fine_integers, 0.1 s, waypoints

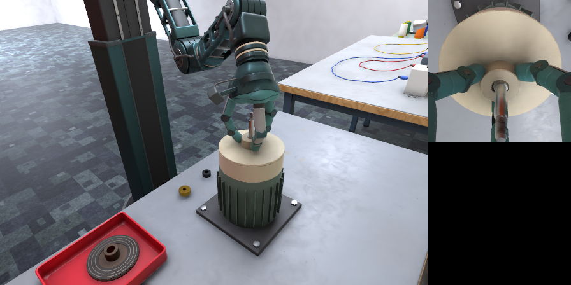R 552 -238 932, 1 0 -100, -68 73 0, 35, tips 0 -26 152, 23 13 152, -21 12 152. Base. Camera 774 -670 1224, -51 68 -53, 82 57 -5
55174,-23786,93226,-11498,29183,-45,3461,0,-2594,15169,2280,1316,15171,-2126,1228,15236,0,0,0

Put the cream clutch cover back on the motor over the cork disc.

55167,-23794,93154,-11518,29227,76,2182,0,-2694,15169,2380,1316,15171,-2226,1228,15236,-11,0,1
